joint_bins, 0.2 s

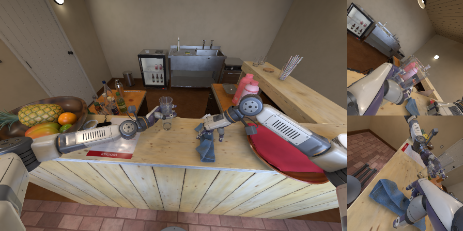R joints 57 52 -53 112 95 -74 -32, 466 -149 1145, 0 0 -100, 12 99 0, 62, tips 15 -6 124, 15 99 126, 6 44 74, -10 40 66, -21 39 60. L joints 65 50 -87 110 131 14 27, 563 16 1210, 6 -100 -7, -100 -6 0, 27, tips 15 -33 122, 21 -95 127, 4 -54 124, -12 -73 122, -28 -77 109. Torso joints 866. Base. Head 2 42. Camera 133 3 1584, 74 3 -67, 4 -100 0

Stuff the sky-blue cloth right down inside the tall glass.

126 129 121 127 125 135 125 164 128 128 128 128 128 128 128 128 128 128 128 128 128 128 128 128 128 128 128 128 128 128 31 128 128 128 128 128 128 128 128 128 128 128 128 128 128 128 127 128 128 128 128 128
